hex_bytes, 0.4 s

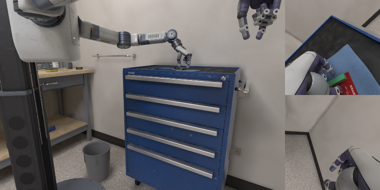R 304 -54 485, 1 100 -9, 99 0 15, 11, tips 15 28 125, 15 65 126, 6 44 74, -10 40 66, -22 39 59. L 262 77 1074, 0 100 0, -76 0 65, 14, tips 15 -26 124, 16 -67 125, 7 -43 70, -10 -41 60, -22 -40 54. Base. Camera 1057, 0 23 97, 100 0 0

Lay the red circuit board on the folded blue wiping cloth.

800800800800800800E108008008008008008008008008008008008008008008008348675F7800800800DE980080080080080080080180082280280384180480F830800800800
